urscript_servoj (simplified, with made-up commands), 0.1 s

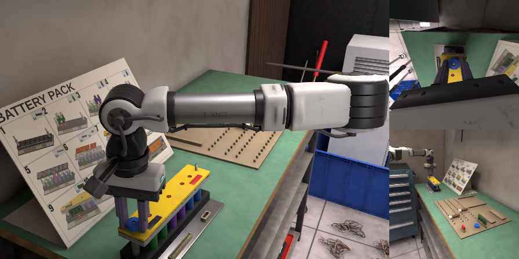R joints -66 99 101 47 76 88 -78, 741 471 98, 1 0 -100, 99 15 1, 26. Torso joints 614. Base. Camera 446 924 557, 33 -83 -45, -93 -37 0
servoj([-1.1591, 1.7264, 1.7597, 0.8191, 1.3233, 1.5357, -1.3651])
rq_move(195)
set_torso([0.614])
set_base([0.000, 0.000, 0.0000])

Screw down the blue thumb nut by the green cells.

servoj([-1.1574, 1.7143, 1.7347, 0.8057, 1.3450, 1.5420, -0.8610])
rq_move(216)
